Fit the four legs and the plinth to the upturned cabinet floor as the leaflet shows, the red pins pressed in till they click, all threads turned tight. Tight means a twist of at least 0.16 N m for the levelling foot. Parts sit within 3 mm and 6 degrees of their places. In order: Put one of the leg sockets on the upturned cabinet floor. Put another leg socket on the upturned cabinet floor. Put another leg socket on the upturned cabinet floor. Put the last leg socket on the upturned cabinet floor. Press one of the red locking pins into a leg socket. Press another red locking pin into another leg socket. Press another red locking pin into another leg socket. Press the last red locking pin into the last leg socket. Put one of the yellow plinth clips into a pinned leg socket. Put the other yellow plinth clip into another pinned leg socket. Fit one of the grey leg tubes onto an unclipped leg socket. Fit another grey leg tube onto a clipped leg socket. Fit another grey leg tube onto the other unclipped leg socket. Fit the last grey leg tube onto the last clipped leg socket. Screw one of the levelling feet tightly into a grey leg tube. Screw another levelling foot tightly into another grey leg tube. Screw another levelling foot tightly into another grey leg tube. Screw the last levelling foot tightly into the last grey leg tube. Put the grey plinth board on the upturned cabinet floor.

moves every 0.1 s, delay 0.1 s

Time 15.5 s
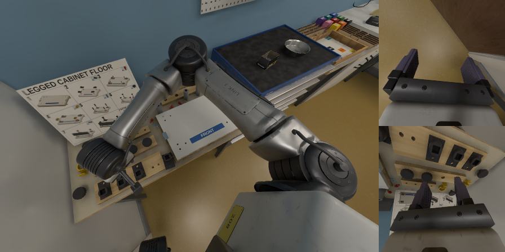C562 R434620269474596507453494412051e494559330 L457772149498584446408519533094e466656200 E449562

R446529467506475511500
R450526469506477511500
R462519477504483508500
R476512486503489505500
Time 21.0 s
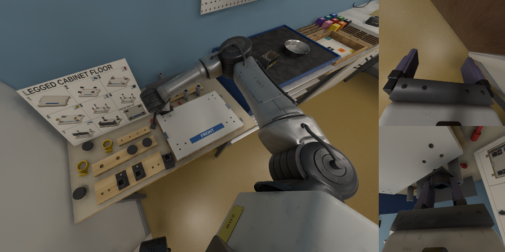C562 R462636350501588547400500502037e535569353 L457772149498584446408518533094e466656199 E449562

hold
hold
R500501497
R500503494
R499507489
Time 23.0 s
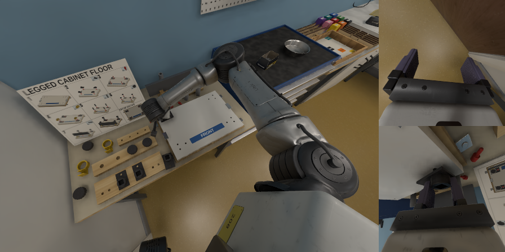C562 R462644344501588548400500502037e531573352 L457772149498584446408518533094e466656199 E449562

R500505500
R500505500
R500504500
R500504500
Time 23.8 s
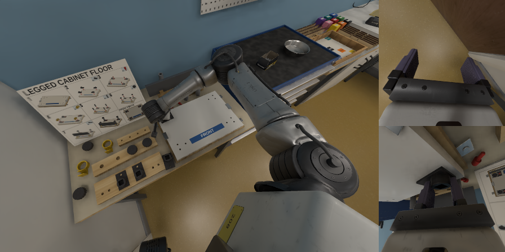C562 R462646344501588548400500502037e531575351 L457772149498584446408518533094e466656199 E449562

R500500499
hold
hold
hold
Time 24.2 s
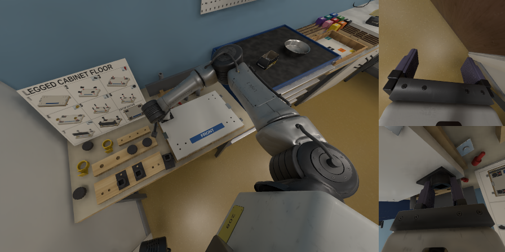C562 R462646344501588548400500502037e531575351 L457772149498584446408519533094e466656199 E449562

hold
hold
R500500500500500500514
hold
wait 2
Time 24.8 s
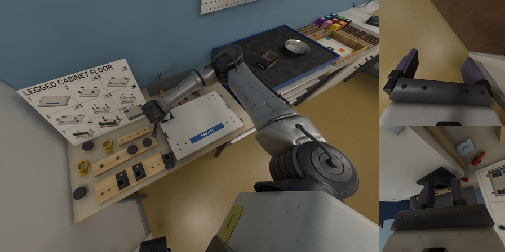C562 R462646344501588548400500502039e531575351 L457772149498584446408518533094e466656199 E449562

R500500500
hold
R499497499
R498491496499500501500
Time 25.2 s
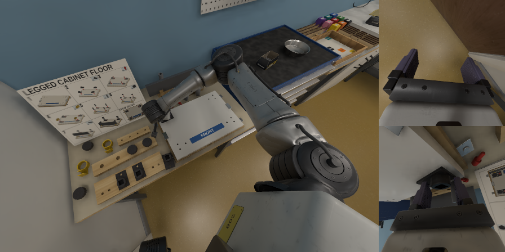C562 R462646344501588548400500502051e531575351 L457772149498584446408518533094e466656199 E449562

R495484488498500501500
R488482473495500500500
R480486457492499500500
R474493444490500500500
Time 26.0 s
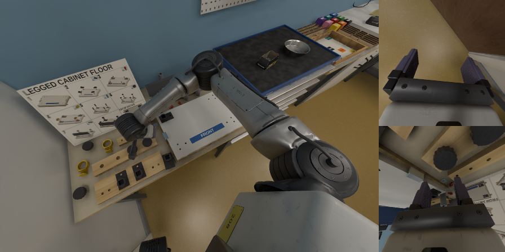C562 R446638309501596529400500502051e513575344 L457772149498584446408519533094e466656199 E449562

R470500435489500500500e461508472
R470500435488500500500
R471500436489499501500
R472499438489499501500
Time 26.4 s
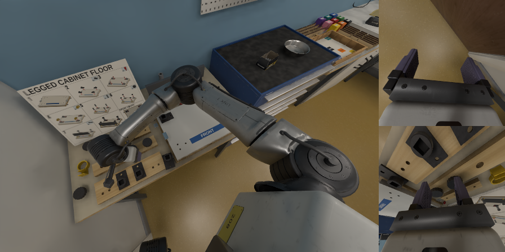C562 R434639282501599512400501502051e495580331 L457772149498584446408518533094e466656199 E449562

R476499446490500500500
R483499461493500500500
R490500478496500501500
R496500492
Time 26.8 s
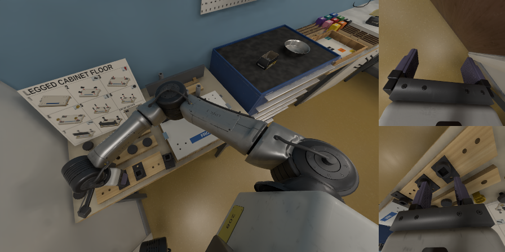C562 R425638261501600501400501501051e484584318 L457772149497584446408518533094e466656199 E449562

R499500498
hold
hold
R500505500
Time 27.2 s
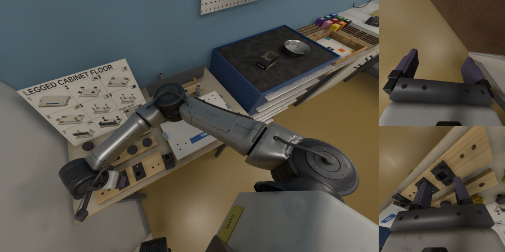C562 R424638260500600500400500501051e483584316 L457772149498584446408518533094e466656199 E449562

R501511500
R500519500
R499522501
R500522501
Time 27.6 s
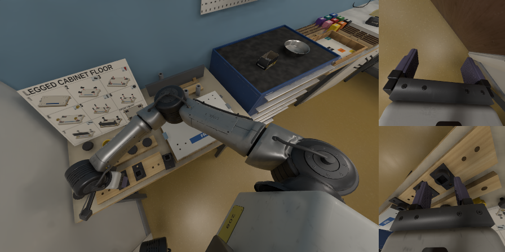C562 R424644260500600500400500501051e483587316 L457772149498584446408518533094e466656199 E449562

R500519500500500501500
R500515500
R500510500
hold
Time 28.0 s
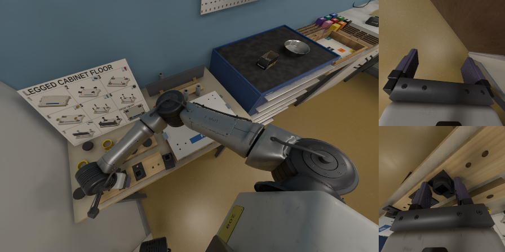C562 R424651260499600500400499501051e483591315 L457772149498584446408518533094e466656199 E449562

R500501500
hold
hold
R500500500500500500460
R500500500500500500460
R500500500500500500460
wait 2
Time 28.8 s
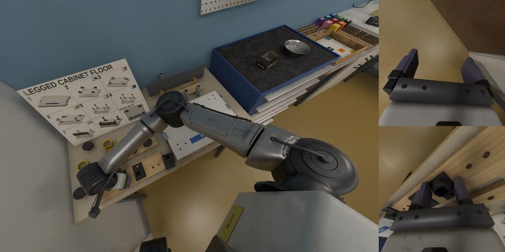C562 R424652260499600500400499501051e483592315 L457772149498584446408518533094e466656199 E449562

R500500500500500500460
R500500500500500500490
R500500500500500500490
R500496500500500500490
R500488500
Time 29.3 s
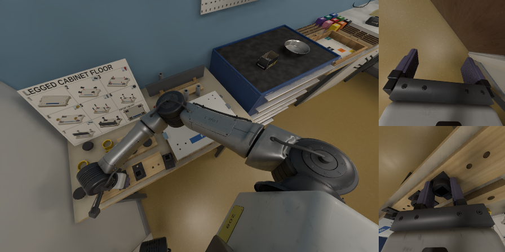C562 R424652260499600500400499501037e483592315 L457772149498584446408518533094e466656199 E449562

R502477502500502500500
R507466505500505500500
R520467513500514500500
R536478522500525500500
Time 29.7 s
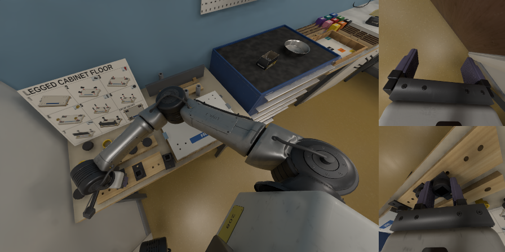C562 R426643261499600500400499505037e484587318 L457772149498584446408518533094e466656199 E449562

R550490531500534499500
R558497535499539499500
R561500537499541499500
R562501537500542499500
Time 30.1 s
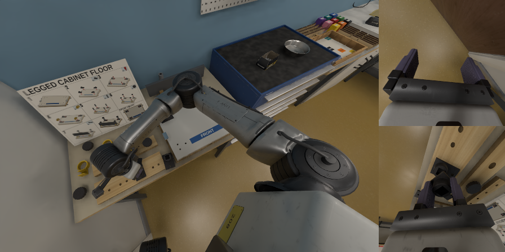C562 R447637275499600500416499555037e505586338 L457772149498584446408518533094e466656199 E449562

R562501537500542499500
R562501537500542499500
R560501537500541499500
R556502534500538499500e570497518
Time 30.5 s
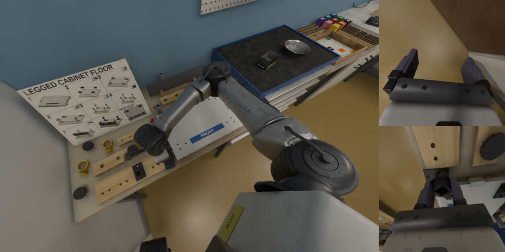C562 R473637290499600500463499593037e534587351 L457772149498584446408518533094e466656199 E449562

R545503527500531499500e558496511
R528507517500520499500e538500505
R513508508500510500500
hold
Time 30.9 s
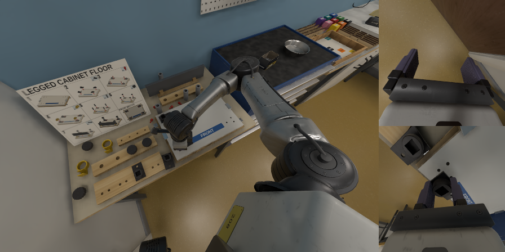C562 R489638300500600500500500600037e551586354 L457772149498584446408519533094e466656199 E449562

hold
hold
hold
R497502500
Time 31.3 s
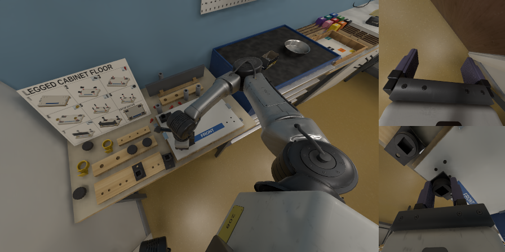C562 R490639301499600500502500600037e552586354 L457772149498584446408518533094e466656200 E449562

R494504500
R490506500
R487509501
R488510501
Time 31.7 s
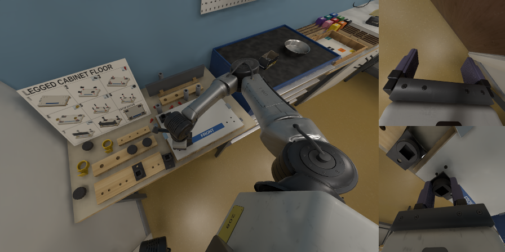C562 R486641301499600500502500600037e548588353 L457772149498584446408518533094e466656200 E449562

R491510500
R496507500
R499505500
hold
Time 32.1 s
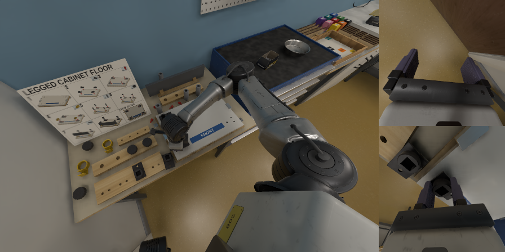C562 R484644301499600500502500600037e547590352 L457772149498584446408518533094e466656200 E449562

R500501500
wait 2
R500500500500500499500
hold
R500501500
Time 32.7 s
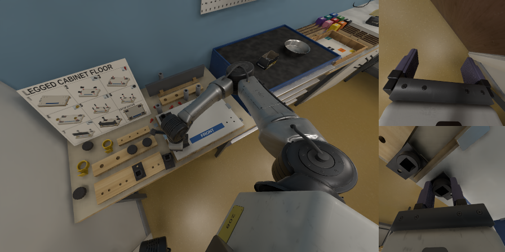C562 R484645301500600500502500600037e546590352 L457772149498584446408518533094e466656200 E449562

R500503500
R500505500
R500505500
R500505500
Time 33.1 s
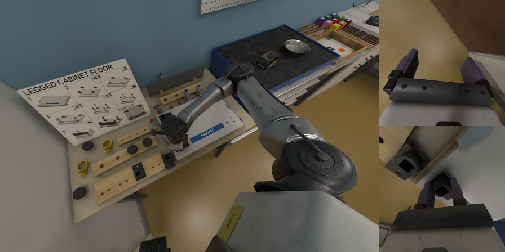C562 R484646301500600500502500600037e546591352 L457772149498584446408518533094e466656200 E449562

R500505500
R500504500
R500504500499500500500
R500505500
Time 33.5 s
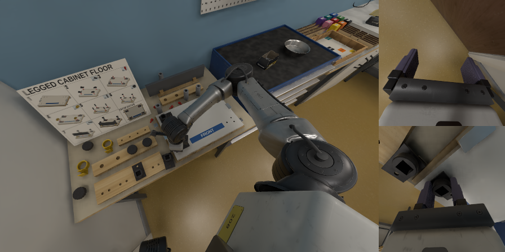C562 R484648301500600500502500600037e546592352 L457772149498584446408518533094e466656200 E449562

R500507500
hold
R500500500500500500500
hold
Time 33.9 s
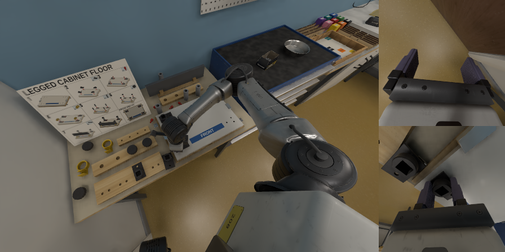C562 R484648301500600500502500600037e547592352 L457772149498584446408518533094e466656199 E449562

hold
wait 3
R500500500500500500510
hold
hold
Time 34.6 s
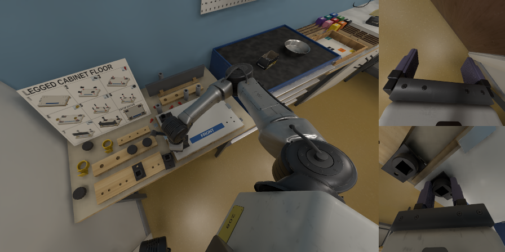C562 R484648301500600500502500600037e547592352 L457772149498584446408518533094e466656200 E449562

hold
hold
hold
R500499500
R499493500500498500500
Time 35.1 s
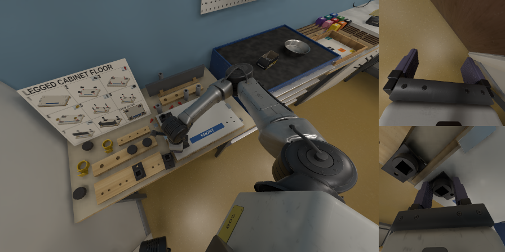C562 R484648301500600500502500600047e547592352 L457772149498584446408518533094e466656200 E449562

R499486500500495500500
R498483499500487500500
R497483497501476500500
R496489495501466500500
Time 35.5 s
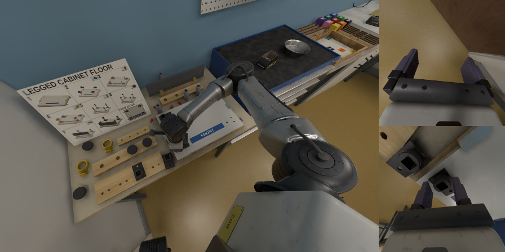C562 R483643301500600500492500600047e546589352 L457772149498584446408518533094e466656200 E449562

R495495495501460500500
R494499495502458501500e490492500 L500500500
R494499495502457501500e489491500
R494499495502456501500e491493500
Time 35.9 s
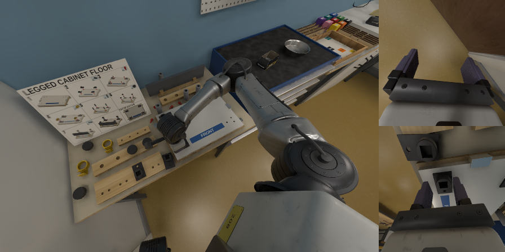C562 R481640299498600502441497581047e542586353 L457772149498584446408518533094e466656199 E449562

R494499494501456501500e492493500
R494499494501456501500
R495499495502457500500
R495500495502457500500
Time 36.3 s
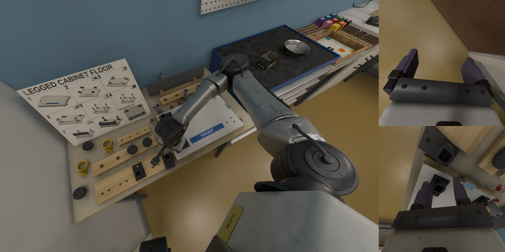C562 R478640296495600502402495521047e537582352 L457772149498584446408518533094e466656199 E449562

R494499494501456501500
R494499494501456501500
R495499494502457501500e492492499
R494499495502457501500e491489499
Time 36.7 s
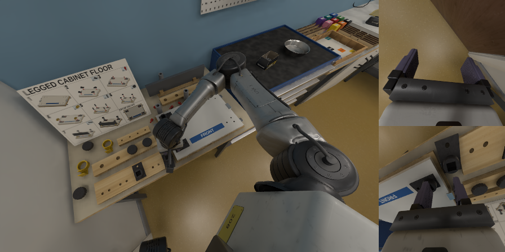C562 R476640294493600501406494465047e535581352 L457772149498584446408518533094e466656199 E449562

R494499495501456501500
R495499494501456500500
R495499494502457500500
R494499494502457501500
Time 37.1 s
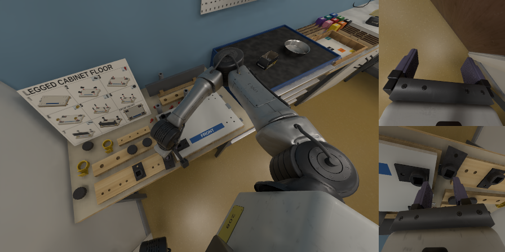C562 R474639292492600499446495416047e531577351 L457772149498584446408518533094e466656199 E449562

R494499494501456501500
R495499495501458501500e491492497
R496500495502461501500e491490498
R497499496502470501500
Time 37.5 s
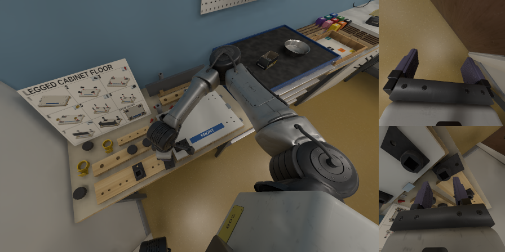C562 R472639289493600496506496400047e528574350 L457772149498584446408518533094e466656199 E449562

R498500497501480500500
R499500499500490500500
hold
hold
